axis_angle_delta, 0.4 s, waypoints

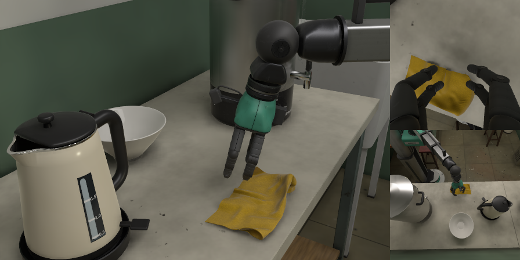R 483 -669 60, 9 -22 -97, -92 -38 0, 57, tips 18 -41 147, 18 32 147, -18 30 147, -18 -32 147. Camera 1111 -345 479, -74 -51 -44, -55 83 -3

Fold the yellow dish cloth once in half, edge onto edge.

position: -1.8 0.4 0.0; rotation: 0.00 0.00 1.00 14.3; gripper: 3.6; thumb: 0.0 1.0 -0.1; index: 0.0 -1.0 -0.1; middle: 0.0 -1.0 -0.1; ring: 0.0 1.0 -0.1
